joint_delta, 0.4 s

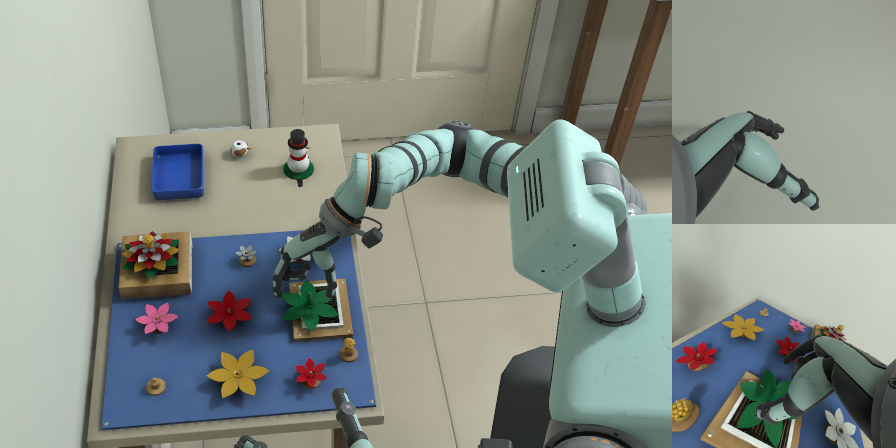R joints 72 52 -33 121 90 -97 92, 538 -64 867, -9 34 -94, 96 28 1, 44, tips 13 1 104, 13 78 105, 5 36 62. L joints 41 74 60 135 -147 96 -90, 410 363 1249, 77 -62 14, -59 -79 -18, 81, tips 13 10 103, 18 -89 104, 3 -90 105. Torso joints 97. Camera 280 731 1917, 17 -66 -73, -96 -26 1

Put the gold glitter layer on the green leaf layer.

R610359407398397422714499t500499500i500500500m500500500 L499499500501500500500500m500500500
